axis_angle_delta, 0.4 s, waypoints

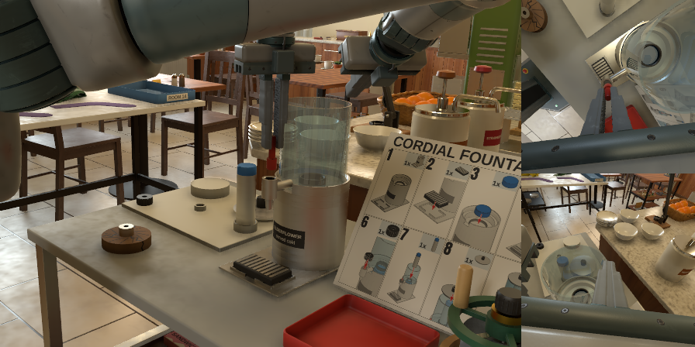R 723 -160 1142, 50 71 -50, 82 -58 0, 0. L 566 -109 1058, 1 0 -100, 91 -42 1, 11. Base. Camera -161 -775 1290, 69 66 -28, 70 -72 3

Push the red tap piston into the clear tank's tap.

right position: 0.1 0.0 -1.2; rotation: -0.89 -0.37 -0.27 0.3
left position: -0.1 0.1 -1.2; rotation: 0.53 0.85 -0.02 0.1; gripper: 0.0
base: 0.0 0.1 0.0
